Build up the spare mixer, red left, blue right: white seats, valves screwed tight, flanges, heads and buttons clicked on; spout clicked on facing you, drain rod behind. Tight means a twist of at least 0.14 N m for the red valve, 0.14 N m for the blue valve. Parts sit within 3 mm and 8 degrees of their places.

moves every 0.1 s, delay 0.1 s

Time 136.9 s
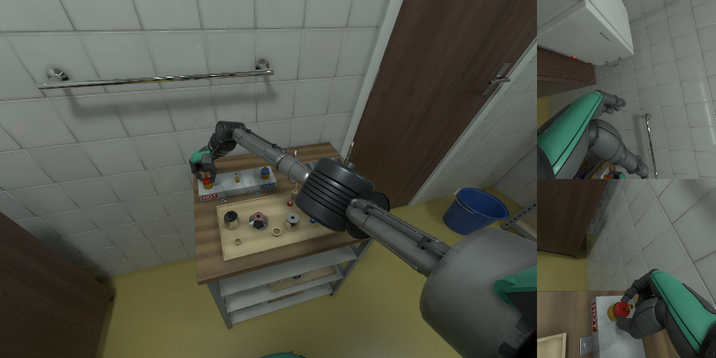C544 R453623376500600500405500533011t514528625i516565626m506545570r491541562l479540556e528562306 L374529246525483595586458470096t515512623i521394624m504394625r487393622l472396602e428600182 E484538

Rt503497500i498503500
Rt502495499i498504499
Rt499497499i501503499
Rt492499500i508501500
Rt485504500i514497500
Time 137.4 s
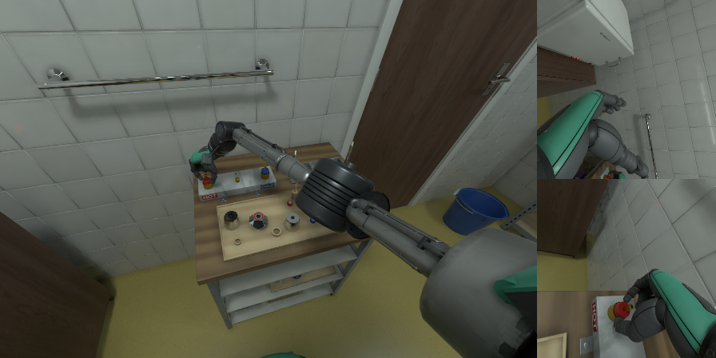C544 R453623376501600500405500533018t513524624i518569625m506545570r491541562l479540556e528562306 L374529246525483595586458470096t515512623i521394624m504394625r487393622l472396602e428600182 E484538

R500500500t484508500i515493500
Rt491509500i509492500
Rt501510500i500490499
Rt509513499i494487497
Rt511513498i492486496
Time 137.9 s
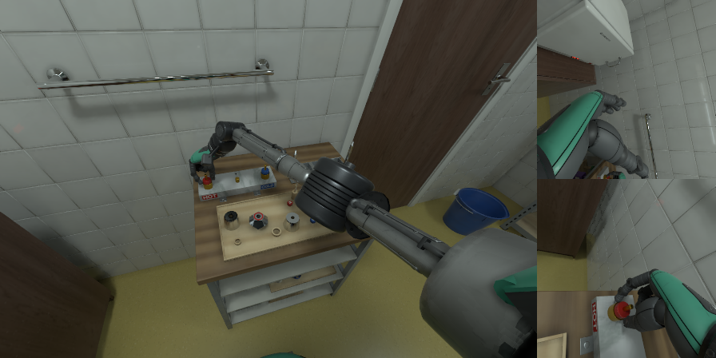C544 R453623376501600500405500533001t501535625i530558625m506545570r491541562l479540556e528562306 L374529246525483595586458470096t515512623i521394624m504394625r487393622l472396602e428600182 E484538

Rt511507499i494491497
Rt511507499
Rt512507498i494492496
Rt513508498i493491496
Rt514509497i493491495
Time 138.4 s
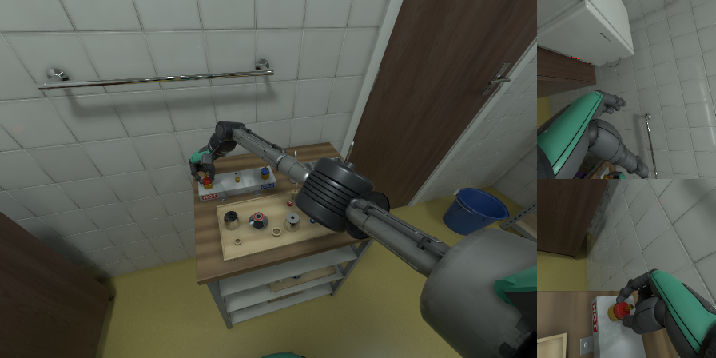C544 R453623376500600500405500532004t503533624i525560625m506545570r491541562l479540556e528562306 L374529246525483595586458470096t515512623i521394624m504394625r487393622l472396602e428600182 E484538

Rt514510497i493490496
Rt515512497i494490496
Rt515513496
Rt515514496i498488496
Rt511510497i499491497
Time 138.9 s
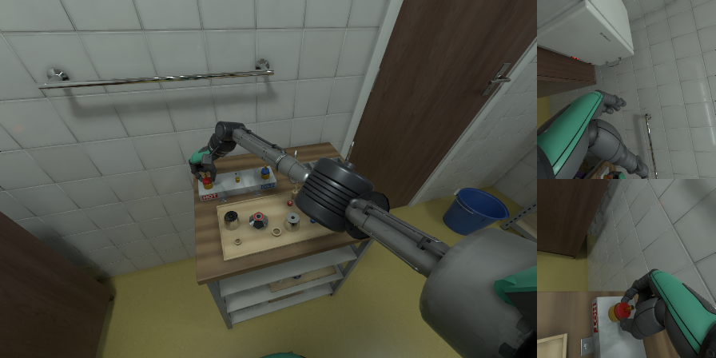C544 R453623376500600500405500532010t506529624i517563625m506545570r491541562l479540556e528562306 L374529246525483595586458470096t515512623i521394624m504394625r487393622l472396602e428600182 E484538

Rt510502499i498500499
Rt510495501i497506500
hold
Ri499503500
Rt500498500
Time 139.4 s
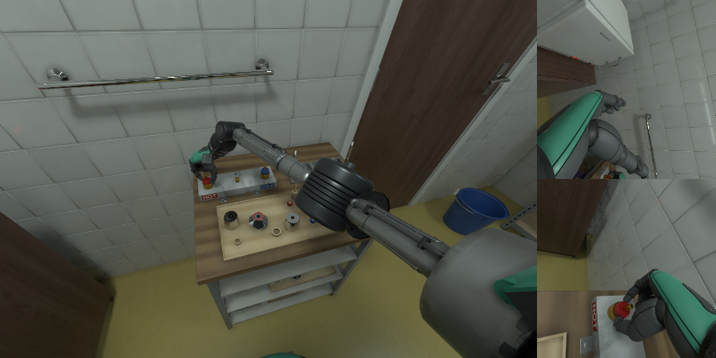C544 R453623376500600500405500533018t516524624i515569625m506545570r491541562l479540556e528562306 L374529246525483595586458470096t515512623i521394624m504394625r487393622l472396602e428600182 E484538

Rt499499500i501501500
Rt500501500i500499500
Rt499500500i500501500m500500502r500500501
Rr499499503l500499503
Rm500500502
Rt499505500i500495500m500499503r500500503l500499503
Ri500495500
Rt500505500i500495500r500500501
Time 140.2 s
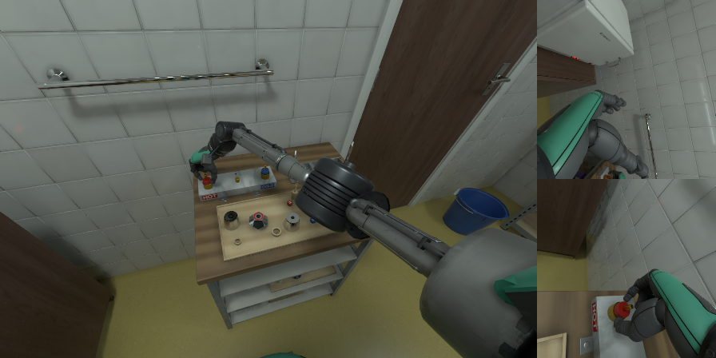C544 R453623376501600500405500533015t515526625i515568625m507544573r490540566l478539559e528562306 L374529246525483595586458470096t515512623i521394624m504394625r487393622l472396602e428600182 E484538

Rt500500499i500495500
Rt501510498i501491498r500500499l501500499
Rt502522493i503480493m500500497r500500497l501500497
Rt504532488i506470487
Rt503532487m500500497r500500497l501500497
R500499500500503500500t503533487i506470487m500500497r500500497l501501497
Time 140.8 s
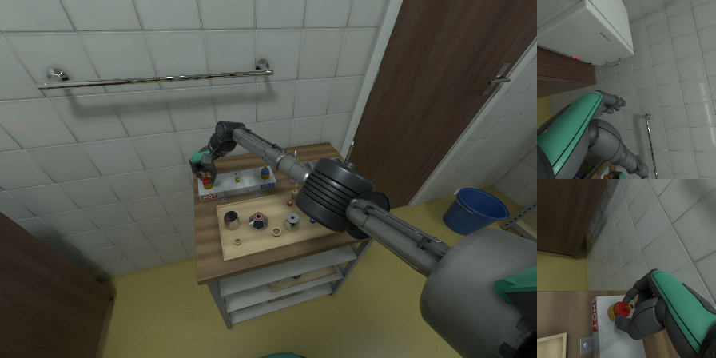C544 R453623376501600500405500533010t515529624i515564625m507543571r490540563l479539557e528562306 L374529246525483595586458470096t515512623i521394624m504394625r487393622l472396602e428600182 E484538

R500499500500511500500t503532487m500500497r500500497
R500499500500517500500i506470486m500500497r500500497l500500498
R501499500500519500500m500500497r500500497l500500498
R501499500500520500500
R501499501500520500500t508533487m500500497r500501498l500501498
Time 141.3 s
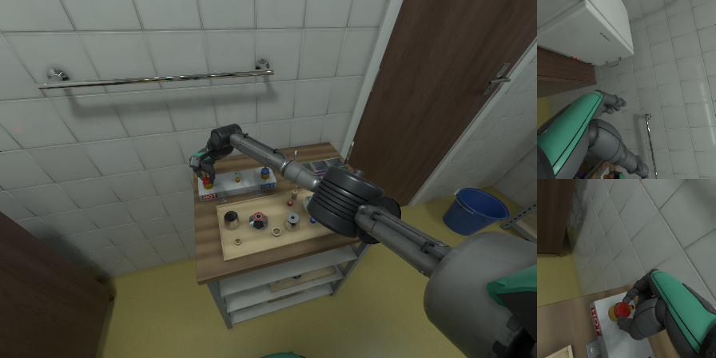C544 R453623376501600500419501558009t510529624i516563625m507544566r491540559l479540553e535567306 L374529246525483595586458470096t515512623i521394624m504394625r487393622l472396602e428600182 E484538

R501499501500518500500
R502499501500512500500t513532487i505471487m500501498r499501498l500501499
R502499501500506500500
R502499501500504500500t516533487m500501499r499501499l500501499
R502499501500504500500
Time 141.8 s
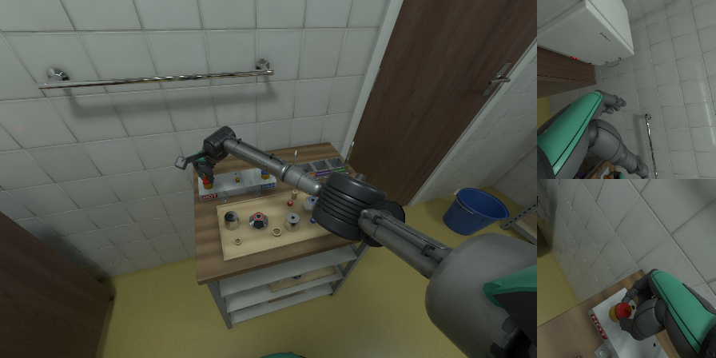C544 R453623376500600500431500572009t507529623i517563625m507545564r490541556l478541551e536568306 L374529246525483595586458470096t515512623i521394624m504394625r487393622l472396602e428600182 E484538

R503499501500504500500
R500499500500499500500t517533487i504472488m500500499r500502499
hold
Rt518533486
R501500500500501500500
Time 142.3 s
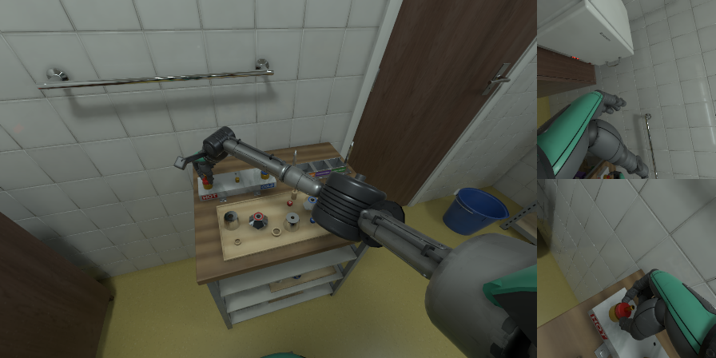C544 R453623376500600500431500572009t508529624i517563625m507545562r490543556l478542551e535568306 L374529246525483595586458470096t515512623i521394624m504394625r487393622l472396602e428600182 E484538

Rt519533486
Rt515526491i503478492
Rt505509498i501492498
Rt499499500i499500500
R499500499t499498500i499501500
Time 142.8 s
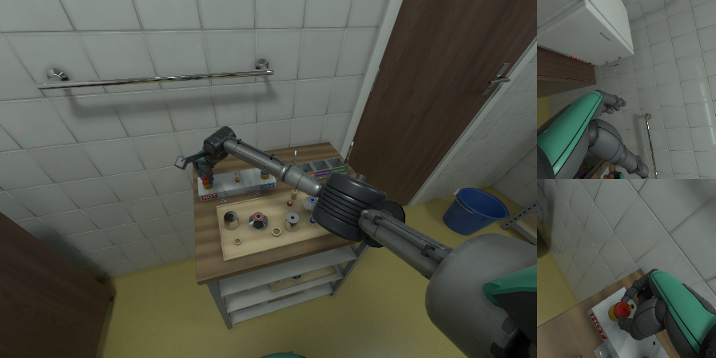C544 R453623376500600500431500573011t508528624i517564626m507545562r490543556l478542551e536568306 L374529246525483595586458470096t515512623i521394624m504394625r487393622l472396602e428600182 E484538

Rt500498500i499501500
Rt501498500i500502500
Rt502494500i500505500m500500502r500499501l500499501
Rt504494500i499508499m500499506r500499502
Rt505496500i499505499m500498507r500498506l500499504
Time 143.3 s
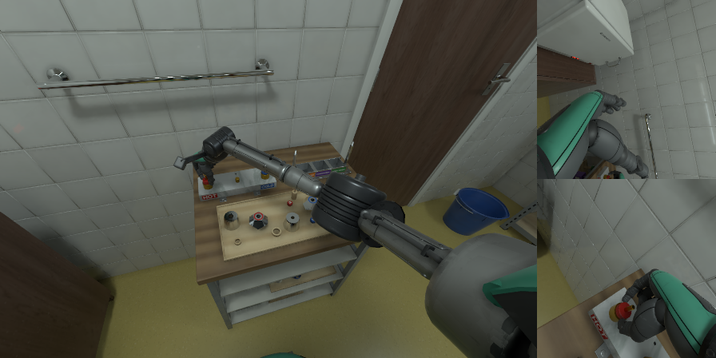C544 R453623376500600500432500573020t510522624i517570625m507544565r490542557l478541551e535568306 L374529246525483595586458470096t515512623i521394624m504394625r487393622l472396602e428600182 E484538

R500499500i499502500m500499507r500499504
R500498500t503501500m499500506r500499507l501499506
R500491500r500499505
R501483500r500499503l501499504
R501477500r500500502
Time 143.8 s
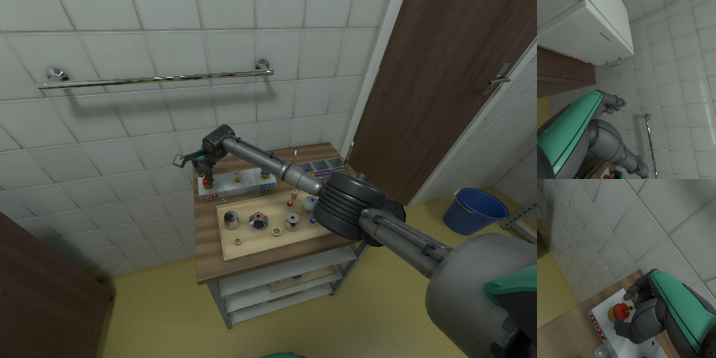C544 R453620376500600500432500573021t514522624i516573625m506543573r490540565l479539559e536568306 L374529246525483595586458470096t515512623i521394624m504394625r487393622l472396602e428600182 E484538

R500476500m500500501r500500501
R499478499
R500483499
R500487500
R500491501
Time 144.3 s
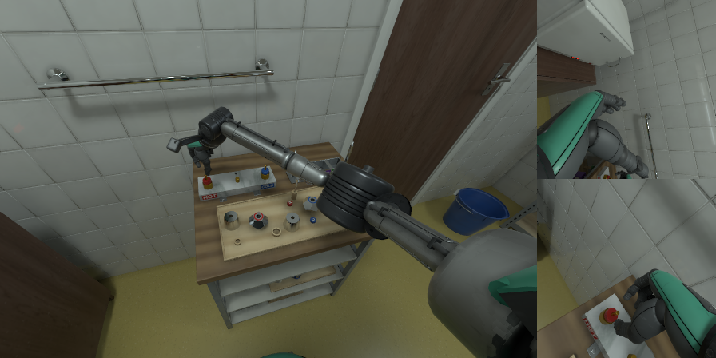C544 R453609376500600500432500573021t514522624i516573625m506543574r490540566l479539560e538565308 L374529246525483595586458470096t515512623i521394624m504394625r487393622l472396602e428600182 E484538

R500495500
hold
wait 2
Rt501499501i500501501
Rt500492502i501510502m500501512
Rt500480502i503520501m499510532
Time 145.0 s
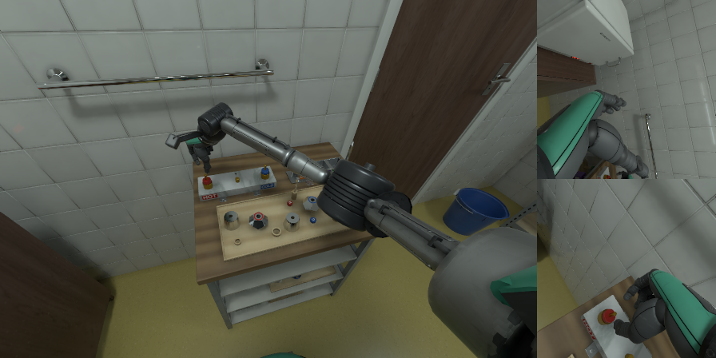C544 R453608376500600500432500573023t515521624i516574626m506543575r490540566l479539560e538564308 L374529246525483595586458470096t515512623i521394624m504394625r487393622l472396602e428600182 E484538

Rt500472499i505526498m498538546
Rt501475497i506521497m501559536
Ri505513498m501545517
Rm502528502
hold
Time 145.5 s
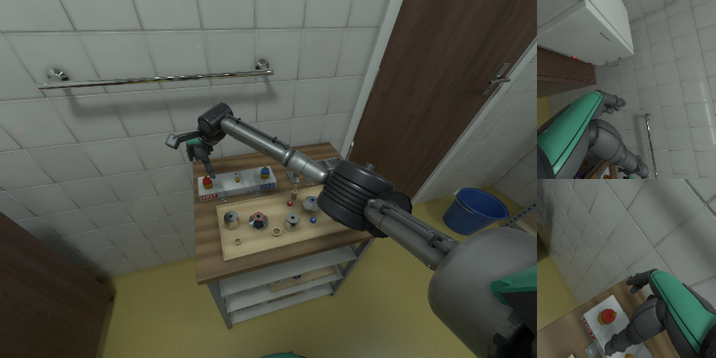C544 R453608376500600500432500573096t515488623i523605624m506601626r490540566l479539560e538564308 L374529246525483595586458470096t515512623i521394624m504394625r487393622l472396602e428600182 E484538

hold
R505502492502496499500t500505502i500495501m500493500
R511504483505492497500t500511501i500489500m500488500
R515506477507488496500t500511501m500488500
R517507473508486496500t500511500i501494499m500488500
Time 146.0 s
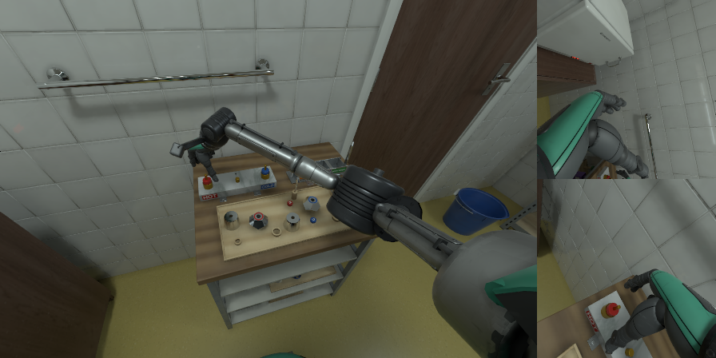C544 R457610370503600507424498565083t515496624i523593626m506595625r490540566l479539560e546569308 L374529246525483595586458470096t515512623i521394624m504394625r487393622l472396602e428600182 E484538

R518509470508486496500i501493499m500488500e536510497
R518508470508486495500i500490500m500494500
R518508470508485495500t499503499i500496500m500495500
R518509471508485495500t499508500i500496500
R518509471508485495500t500507500i500496500m500495499r500500499l500500499
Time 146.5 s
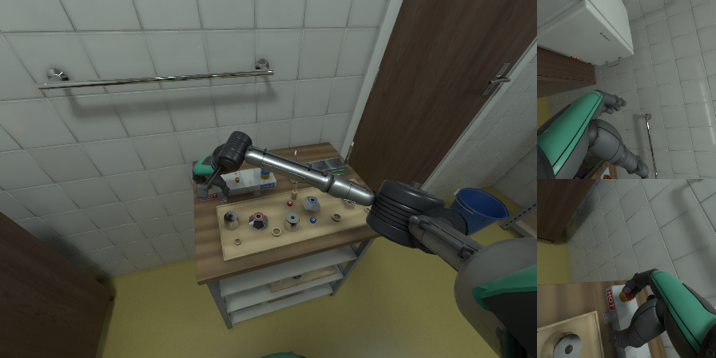C544 R467614354507597525409496542062t515507625i524584625m506583626r490540566l479539560e565573305 L374529246525483595586458470096t515512623i521394624m504394625r487393622l472396602e428600182 E484538

R518508471508486495500t500499500i500498500m500499500r500500501l500501500
R518508473508486496500t500502500i500499500r500500501l500500501
R517508474507487496500t500509500i500496500m500497500r500500499l501500500
R513506480506490497500t501521497i499490499m500491498r500500497l500500497
R509504485504493497500t500500499i500501500m500501500r500500499l501500500
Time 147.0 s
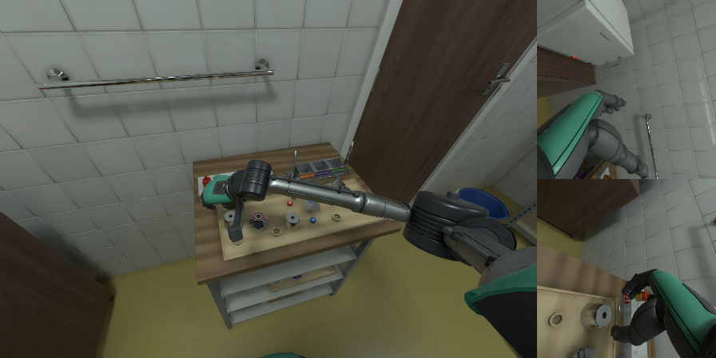C544 R475618341506591540402499518043t515519624i523577625m506577625r490540565l479539559e578574301 L374529246525483595586458470096t515512623i521394624m504394625r487393622l472396602e428600182 E484538

R505502493502496498500t500493500r500500501l500500501
R501501498
hold
R500500500
R501500500
R501505502
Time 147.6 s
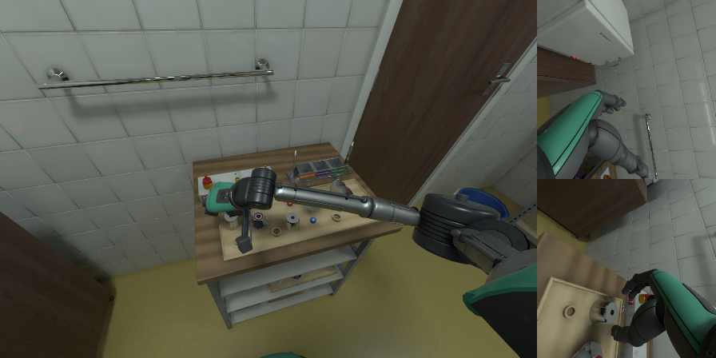C544 R477619339506590542401500514054t515512624i524582625m506582625r490540566l479539559e580574300 L374529246525483595586458470096t515512623i521394624m504394625r487393622l472396602e428600182 E484538

R501512504
R501517504
R501518504
R501515504
R500511503
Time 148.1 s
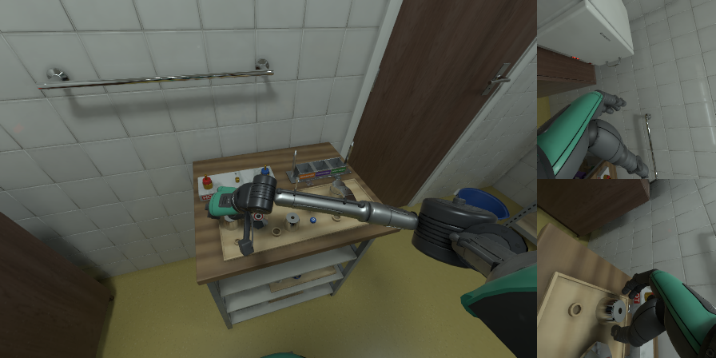C544 R477625340506591542401500515054t515512624i524582625m506582625r490540566l479539559e580576299 L374529246525483595586458470096t515512623i521394624m504394625r487393622l472396602e428600182 E484538

R500508501
R500506500
hold
hold
hold
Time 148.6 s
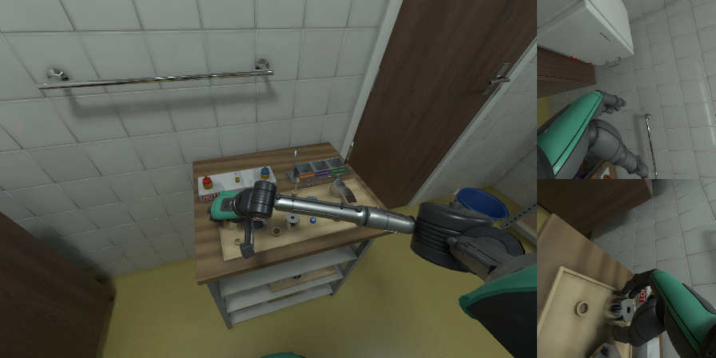C544 R477629341506591542401500514054t515512624i524582625m506582625r490540566l479539559e579577298 L374529246525483595586458470096t515512623i521394624m504394625r487393622l472396602e428600182 E484538

Rt500506500i500495500m500495500
hold
Rt500506500i500495500m500495500
Rt500504500i500495500m500495500
Rt500504500i500495500m500495500
Rt500499500i500495500m500498500
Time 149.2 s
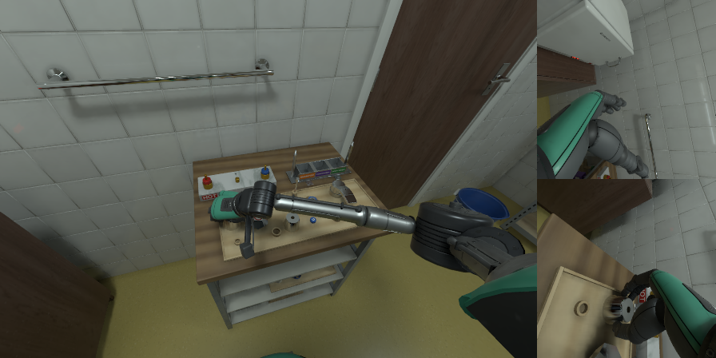C544 R477629341506591542401500514041t515518624i524575626m506575625r490540566l479539559e579577298 L374529246525483595586458470096t515512623i521394624m504394625r487393622l472396602e428600182 E484538

Rt500503499i500499499
Rt501510498i499497499m500497498r500500498l500500498
Rt501516497i499495499m500494498r500500497l501500497
Ri499494499m500493498r500500497
Ri499492499r500500497l501501497
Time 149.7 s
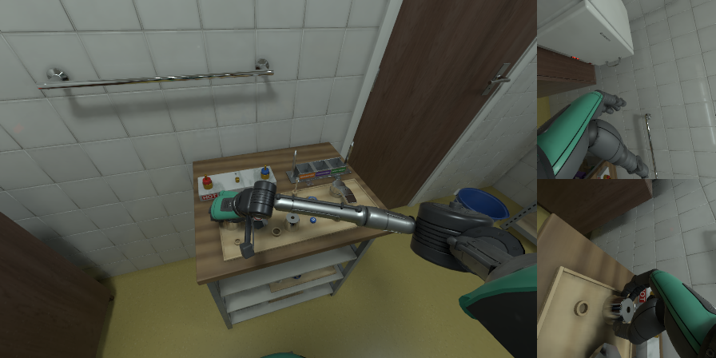C544 R477629341506591542401500514039t515520624i524574625m506574625r490540564l479539557e579577298 L374529246525483595586458470096t515512623i521394624m504394625r487393622l472396602e428600182 E484538

Rr500500497
Rr500500497l500500498
Rr500500497l500500498
hold
R499492501r500501497l500501498
R496478501e498490508
R489471510
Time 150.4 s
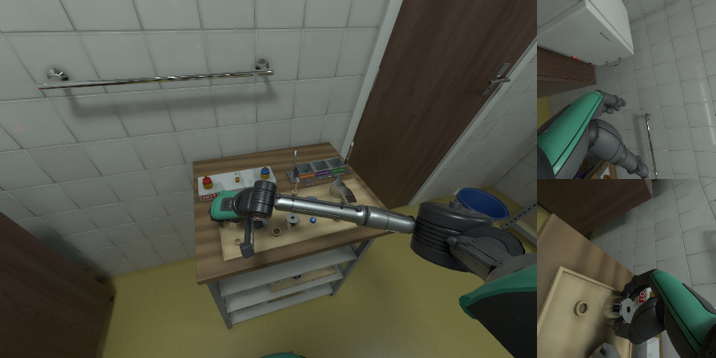C544 R477627342506591542401500514038t515520624i523573625m506574625r490541558l479540552e579575300 L374529246525483595586458470096t515512623i521394624m504394625r487393622l472396602e428600182 E484538

R479474527r499501499l500501499
R472477540
R471478543
R471478543r500502499
R471478543
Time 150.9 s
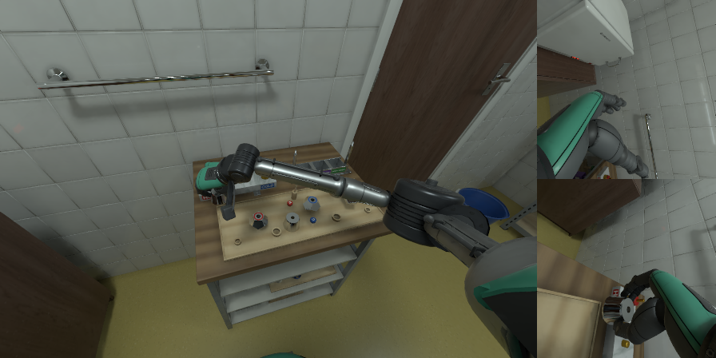C544 R465614359507591542401501515038t515520624i523573625m506574625r490542557l478542551e561569308 L374529246525483595586458470096t515512623i521394624m504394625r487393622l472396602e428600182 E484538

R474485538
R479499531
R486513521
R494522509
R500521502
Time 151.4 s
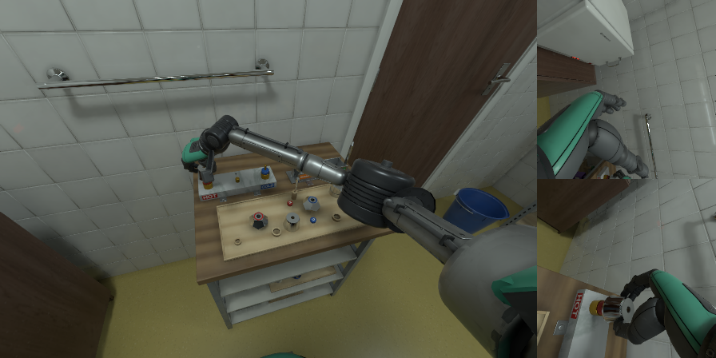C544 R453613375507591541401501515038t515520624i523573625m506574625r490543556l478542551e545565309 L374529246525483595586458470096t515512623i521394624m504394625r487393622l472396602e428600182 E484538

R501510500
hold
hold
hold
R500501499499500500500
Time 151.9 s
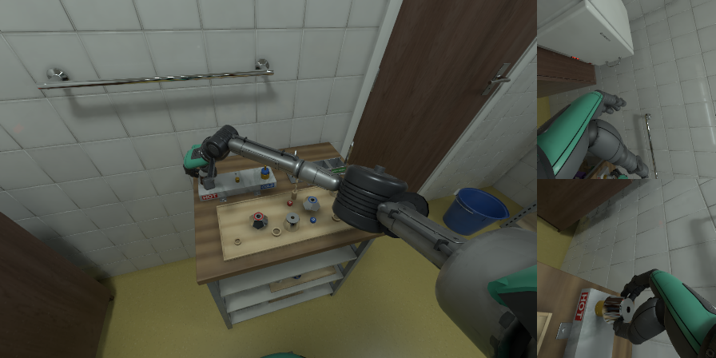C544 R453617375506591542401500514038t515520624i523573625m506574625r490543556l478542551e545567309 L374529246525483595586458470096t515512623i521394624m504394625r487393622l472396602e428600182 E484538

R500501499497500500500
R500502499
hold
R501503500
R501504500
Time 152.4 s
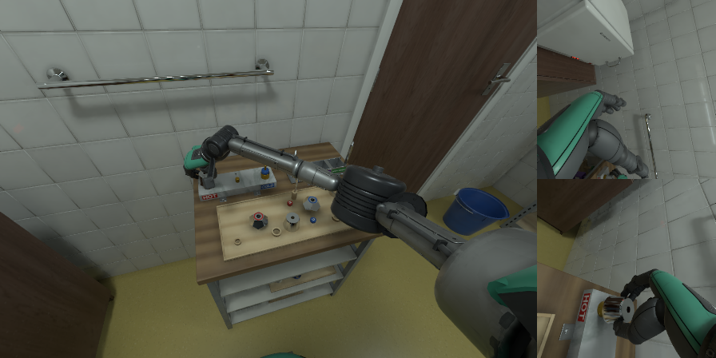C544 R453618375506592540401501514038t515520624i523573625m506574625r490543556l478542551e544567309 L374529246525483595586458470096t515512623i521394624m504394625r487393622l472396602e428600182 E484538

R500504500
R500504500
R500505500
R500504500
R500504499
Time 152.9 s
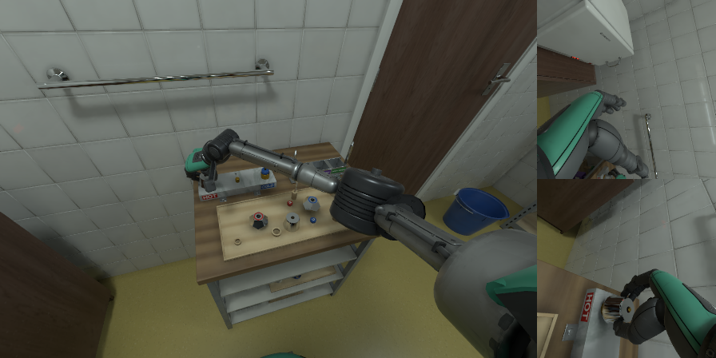C544 R453620375506592540401501514038t515520624i523573625m506573625r490543556l478542551e544567308 L374529246525483595586458470096t515512623i521394624m504394625r487393622l472396602e428600182 E484538

R500504499
R500504500
R500504500
R500504500
R500504500
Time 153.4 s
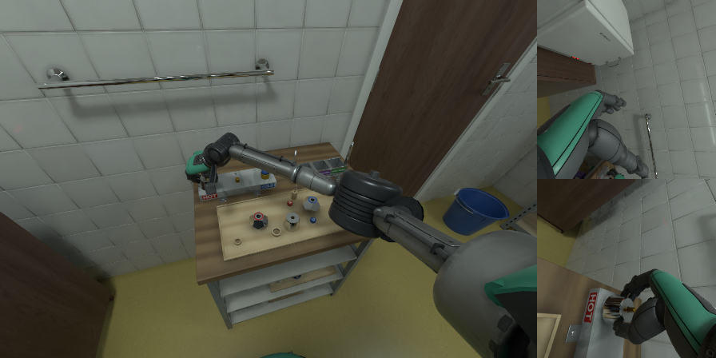C544 R453623375506592540401501514038t515520624i523573625m506573625r490543556l478542551e543568307 L374529246525483595586458470096t515512623i521394624m504394625r487393622l472396602e428600182 E484538

R500504500
R500504499
R500503499
R501502500
R501502500499500500500
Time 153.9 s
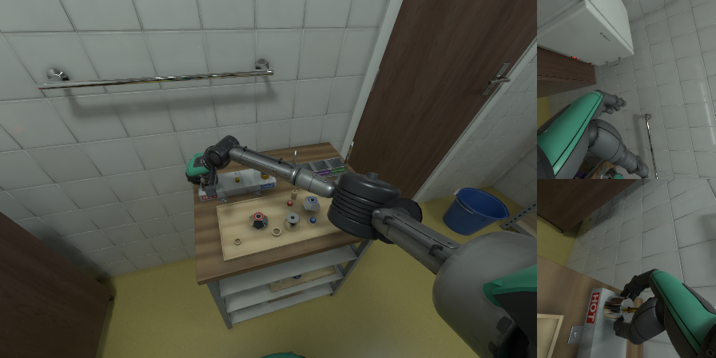C544 R453624375506592540401500514038t515520624i523573625m506573625r490543556l478542551e542569307 L374529246525483595586458470096t515512623i521394624m504394625r487393622l472396602e428600182 E484538

hold
hold
R500500500500500500500
hold
hold
hold
R500500500
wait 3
Rt501510498i500495499m500496499
Rt500503500i500499500m500499500
Rt500499500i500501500m500501500
Rt500499500i500501500m500501500
Rt500498500i500502500m500502500
Rt500498500i500503500m500503500
Rt500494500i500507500m500506500r500499502l500499501
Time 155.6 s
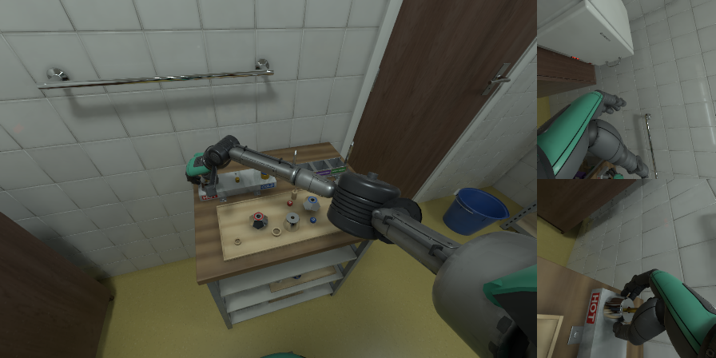C544 R453625375506592539401500514044t514517624i524576625m506576625r490543556l478542551e542569307 L374529246525483595586458470096t515512623i521394624m504394625r487393622l472396602e428600182 E484538

Rr500497503l501498503
Rt501496500r500498506l501498505
Rr500500505l501499505
R500496499m500501500r500500503l500500503
R500485497r500500502l500500502
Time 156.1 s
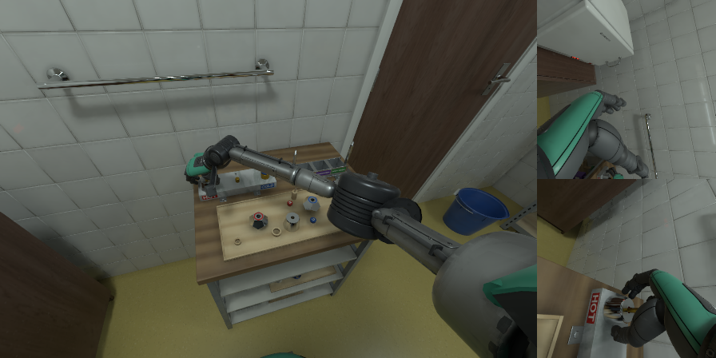C544 R453624375506592539401500514055t515512624i524582625m506581625r490541562l479539557e543569307 L374529246525483595586458470096t515512623i521394624m504394625r487393622l472396602e428600182 E484538

R502474493r500500502l500500502
R510468488r500500502
R521471484r500500502
R533485480l501500501
R543500478500499500500r500499501
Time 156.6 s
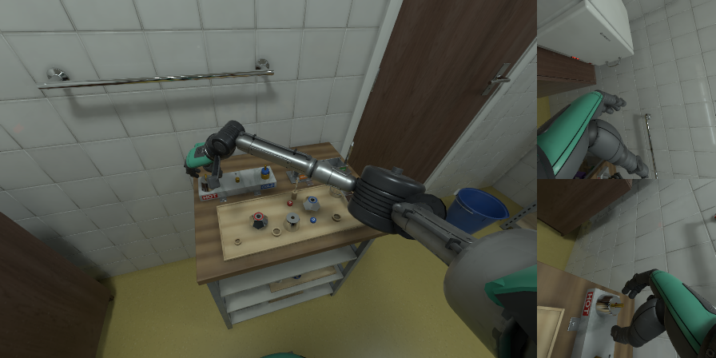C544 R461611368506592540401500514055t515512624i524582625m506582625r490541565l479539559e557568309 L374529246525483595586458470096t515512623i521394624m504394625r487393622l472396602e428600182 E484538

R547507478
R548507478
R547507478500499499500e550497485
R547507477
R547507477
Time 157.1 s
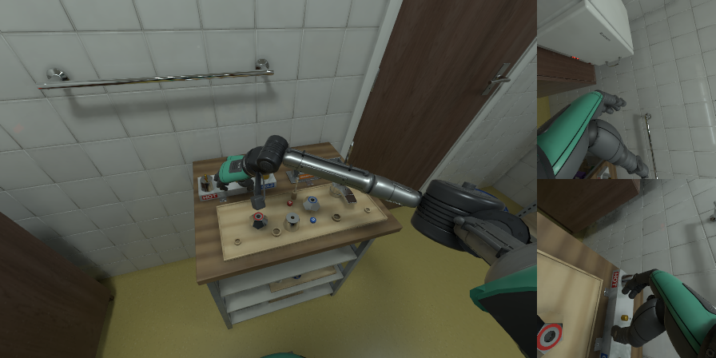C544 R487614356505591541401500513055t515512624i524582625m506582625r490540566l479539560e585569301 L374529246525483595586458470096t515512623i521394624m504394625r487393622l472396602e428600182 E484538

R548507478500500500500
R548507478500499500500
R547507478
R545506479
R541506480500500499500
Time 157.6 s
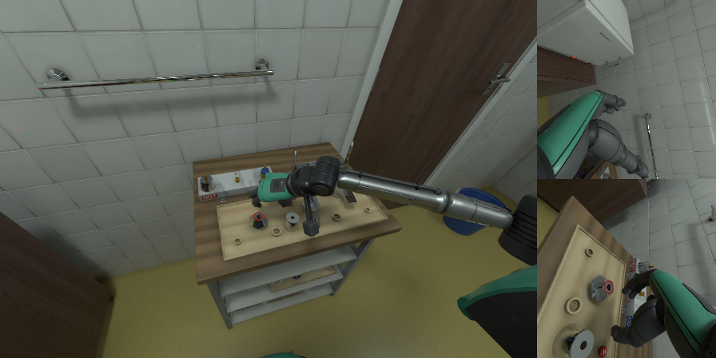C544 R512617344505591542401500512055t515512624i524582625m506582625r490540566l479539560e608560286 L374529246525483595586458470096t515512623i521394624m504394625r487393622l472396602e428600182 E484538

R533505484
R523503489500499500500
R512502495
hold
hold
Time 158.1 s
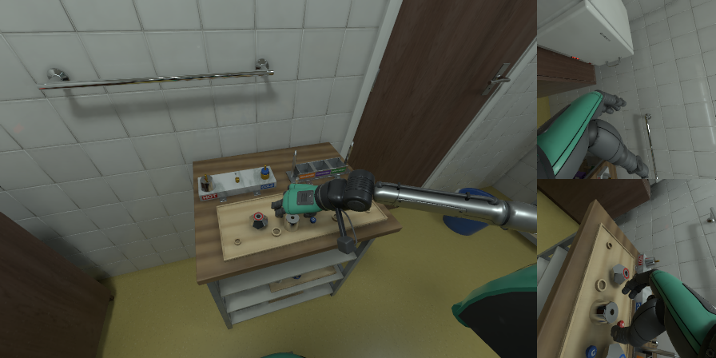C544 R522619338504591542401500511055t515512624i524582625m506582625r490540566l479539560e616553279 L374529246525483595586458470096t515512623i521394624m504394625r487393622l472396602e428600182 E484538

hold
R500506501
R501512503
R501516504
R500516504
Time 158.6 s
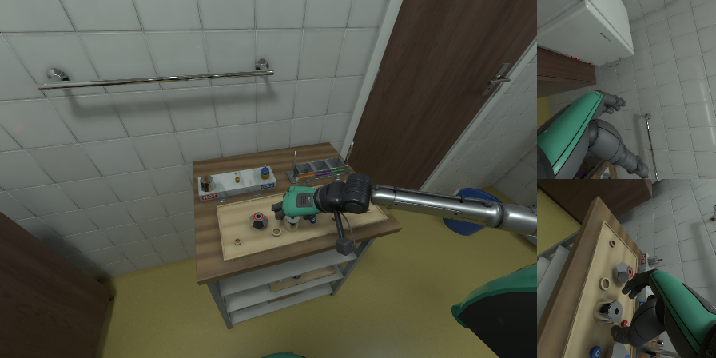C544 R523623340505591542401500511055t515512624i524582625m506582625r490540566l479539560e615555280 L374529246525483595586458470096t515512623i521394624m504394625r487393622l472396602e428600182 E484538

R500514503
R501511502
R500508502
R500505501
R500502501
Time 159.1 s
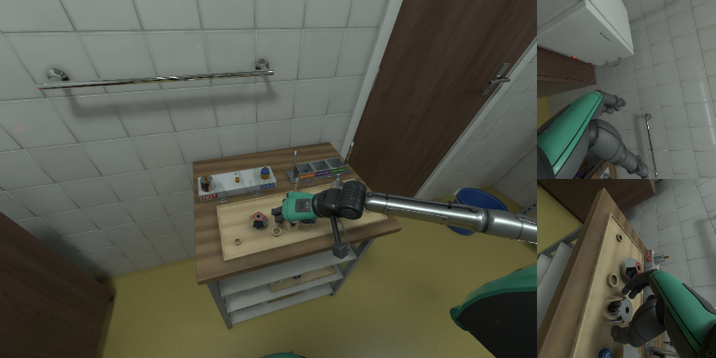C544 R523629341505591542401500511055t515512624i524582625m506582625r490540566l479539560e613558280 L374529246525483595586458470096t515512623i521394624m504394625r487393622l472396602e428600182 E484538

hold
R500500500
hold
Rt500503500i500497500m500497500
Rt500505500i500495500m500495500
Rt500505500i500495500
Rt500504500i500495500m500495500
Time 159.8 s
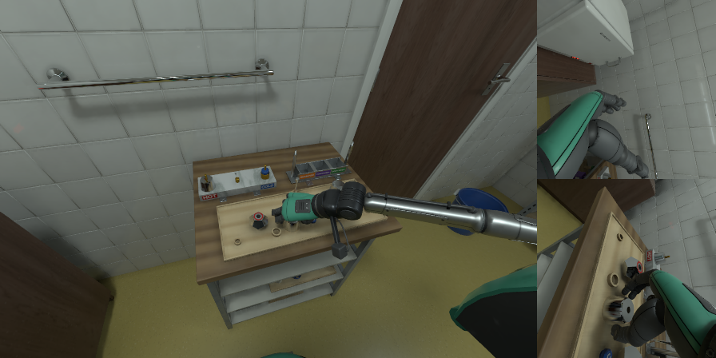C544 R523629341505591542401500511048t515515624i524578625m506578625r490540566l479539560e613558280 L374529246525483595586458470096t515512623i521394624m504394625r487393622l472396602e428600182 E484538

Rt500504500i500495500m500495500
Rt500504500i500495500m500495500
Rt500504500i500495500m500495500
Rt500502500i500499500m500499500
Rt500508499i500497499m500497499r500500498l500500498
Rt501514498i499495499m500495498r500500497
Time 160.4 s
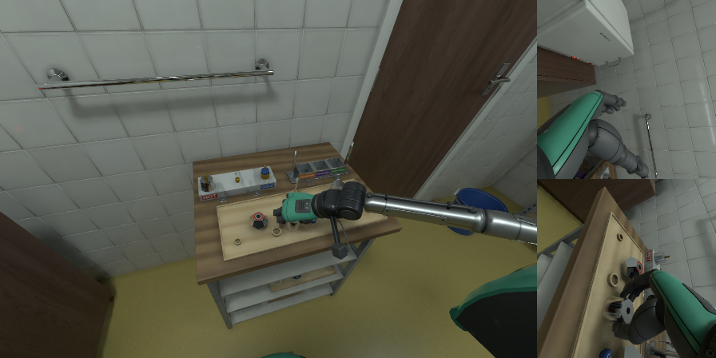C544 R523629341505591542401500511040t515518624i524573626m506573625r490540565l479539559e613558280 L374529246525483595586458470096t515512623i521394624m504394625r487393622l472396602e428600182 E484538

Rt501515497i499494499m500494498r500500497l500500497
Rt501515497i499492499m500492498r500500497
Rr500500497l501501498
Rr500500497l501501498
Rr500500497l501501498
R500497500l500500498
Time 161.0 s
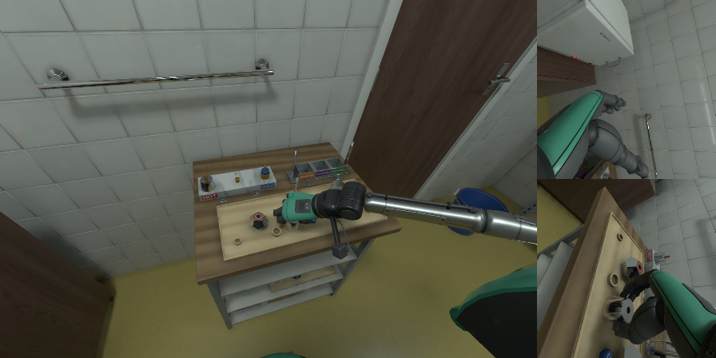C544 R523629341505591542401500511038t515519624i524572626m506573625r490540560l479540554e613558280 L374529246525483595586458470096t515512623i521394624m504394625r487393622l472396602e428600182 E484538

R498486500r500501497l500500498
R495474504
R489474521l500501498
R483479539
R480482548r499501499e473511529
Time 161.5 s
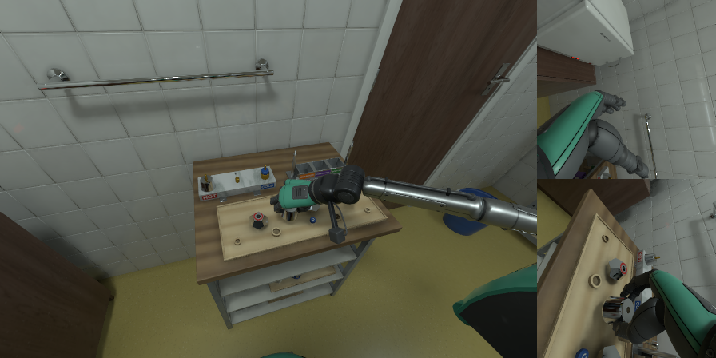C544 R518619350505591542401500511038t515519624i524572626m507573625r490541557l478541552e610559286 L374529246525483595586458470096t515512623i521394624m504394625r487393622l472396602e428600182 E484538

R479483549e470508529
R479482548
R480481547r500502499
R480483547
R480485546
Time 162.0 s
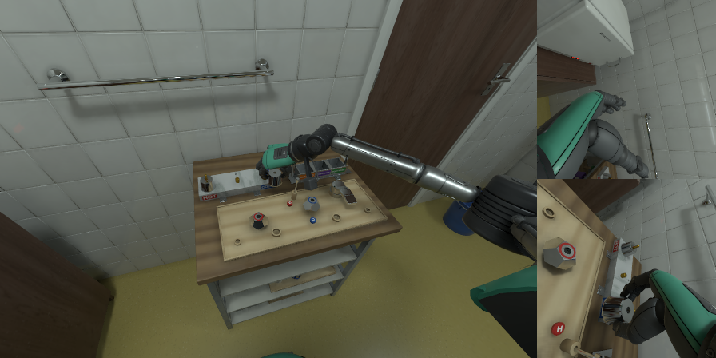C544 R507610376505591541401500511038t515519624i524572626m507573625r490543556l478541551e591562301 L374529246525483595586458470096t515512623i521394624m504394625r487393622l472396602e428600182 E484538

R484496539
R489510529
R495520515
R499523505
R501516500
